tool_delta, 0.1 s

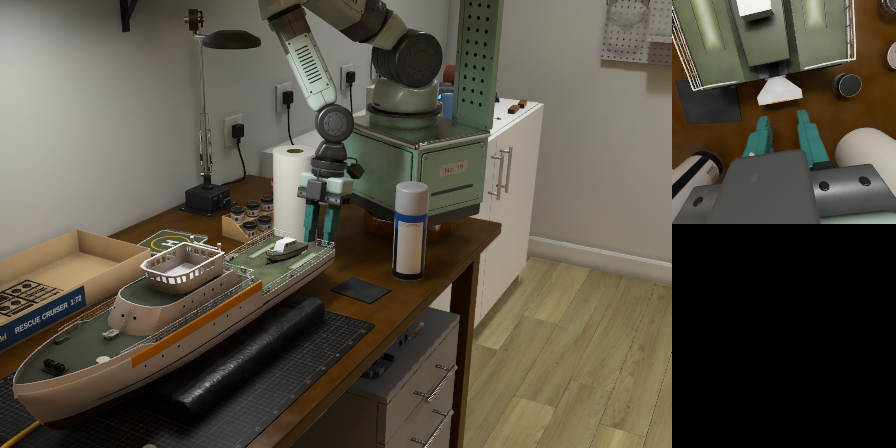R -23 570 1404, -11 97 -19, -87 0 50, 32. Camera 641, 1 36 93, 100 -2 0

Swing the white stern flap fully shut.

R499500505
